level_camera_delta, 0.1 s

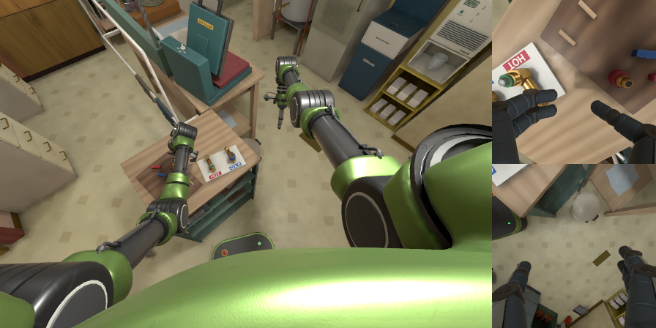R 164 753 650, -1 100 10, -3 -10 99, 126, tips 0 -75 146, 12 74 147, -12 74 147. L -302 859 446, 5 100 -4, -99 5 14, 43, tips 0 31 129, 12 -30 131, -12 -30 131. Base. Camera 956, 0 90 44, 100 0 0

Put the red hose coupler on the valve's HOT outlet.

R500500500 L436511492503483505501t500500500i500500500m500499500 B500500500
